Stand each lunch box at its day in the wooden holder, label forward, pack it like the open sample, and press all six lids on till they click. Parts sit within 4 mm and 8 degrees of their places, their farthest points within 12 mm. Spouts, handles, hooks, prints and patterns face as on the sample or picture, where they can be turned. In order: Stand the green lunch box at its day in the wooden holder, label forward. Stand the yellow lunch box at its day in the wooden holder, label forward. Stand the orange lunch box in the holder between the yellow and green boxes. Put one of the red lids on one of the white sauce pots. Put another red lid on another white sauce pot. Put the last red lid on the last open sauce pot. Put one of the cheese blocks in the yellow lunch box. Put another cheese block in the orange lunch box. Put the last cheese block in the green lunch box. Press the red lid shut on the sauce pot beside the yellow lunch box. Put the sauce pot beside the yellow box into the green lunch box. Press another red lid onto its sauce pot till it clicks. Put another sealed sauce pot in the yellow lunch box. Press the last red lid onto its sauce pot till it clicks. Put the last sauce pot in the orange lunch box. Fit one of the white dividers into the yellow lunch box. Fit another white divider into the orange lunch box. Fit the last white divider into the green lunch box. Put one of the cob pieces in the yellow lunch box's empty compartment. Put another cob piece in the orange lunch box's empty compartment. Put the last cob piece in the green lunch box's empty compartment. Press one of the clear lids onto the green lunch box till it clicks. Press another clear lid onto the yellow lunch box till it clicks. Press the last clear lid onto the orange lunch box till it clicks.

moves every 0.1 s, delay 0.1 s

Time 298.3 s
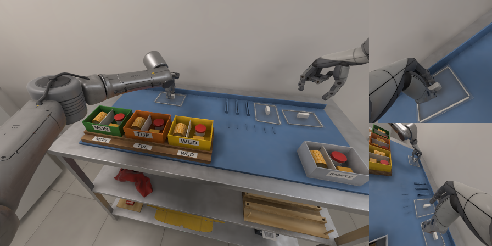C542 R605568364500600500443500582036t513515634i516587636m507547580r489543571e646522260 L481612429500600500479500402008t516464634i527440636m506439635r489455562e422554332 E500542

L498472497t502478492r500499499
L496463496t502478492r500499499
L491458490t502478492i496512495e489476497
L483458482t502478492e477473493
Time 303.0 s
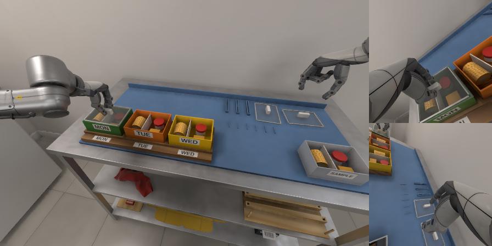C542 R606567364501600500443500582036t513515634i516587636m507547580r489543571e647522261 L424592372499600507481507402008t516464634i526440636m506439635r489454560e356536281 E500542

Lt500478492
Lt499478492
Lt499478492
Lt499478492
Lt499478492
Lt499478492
Lt499478492
Lt499478492
L500501499t499478492
L500504499t499478492
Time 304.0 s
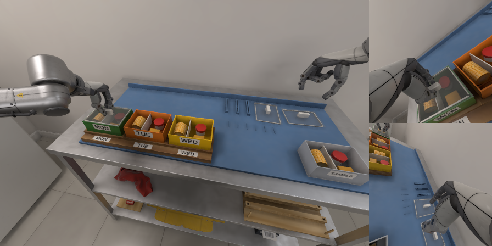C542 R606567364501600500443500582036t513515634i516587636m507547580r489543571e647522261 L424593373500600505481505402008t516464634i526440636m506439635r489454560e356536282 E500542

L500506499t499479492
L500509499t499479492
L499511499499500500500t499479493
L499514499t502479493
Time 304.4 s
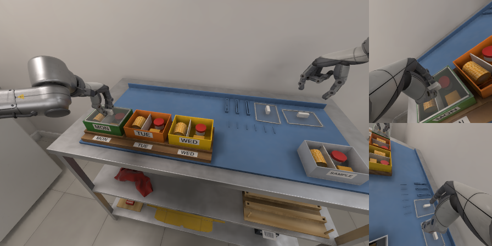C542 R605567365500600500443500582036t513515634i516587636m507547580r489543571e647522261 L424593373500600506481506402008t516464634i526440636m506439635r489454560e356536282 E500542

L499517499t502479493
L498519499t502479493
L499520500t501489497i499506498m500505498
Lt500501500i500501500m500501500
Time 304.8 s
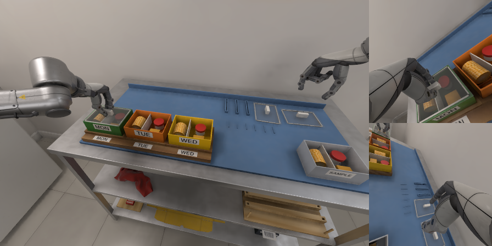C542 R605567365500600501443500582036t513515634i516587636m507547580r489543571e646522262 L424594374500600506481506402008t516463634i526439636m506439635r489454560e355537284 E500542

Li500499500m500499500
Lt500501501
Lt500501501i500499500m500499500
L498519499t500502501i500498500m500499500
